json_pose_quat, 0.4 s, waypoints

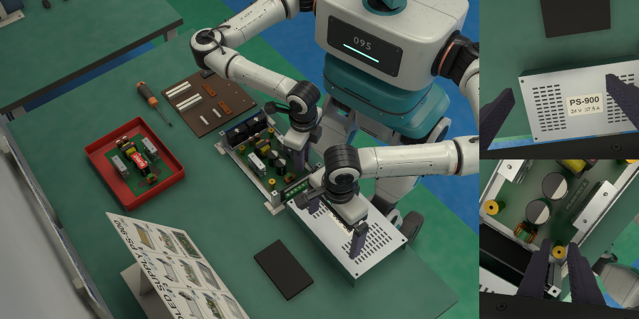R 348 -23 51, 0 0 -100, -98 -20 0, 24. L 519 191 168, 0 0 -100, -25 -97 0, 128. Base. Camera 1035 475 1267, -40 -43 -81, -65 75 -8
{"right": {"position": [0.348, -0.023, 0.051], "rotation": [0.002, -0.776, 0.631, -0.001], "gripper": 0.024}, "left": {"position": [0.519, 0.191, 0.168], "rotation": [0.000, -0.992, 0.126, 0.002], "gripper": 0.128}, "base": [0.000, 0.000, 0.000]}

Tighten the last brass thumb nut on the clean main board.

{"right": {"position": [0.348, -0.024, 0.051], "rotation": [0.000, -0.980, 0.197, -0.001]}}
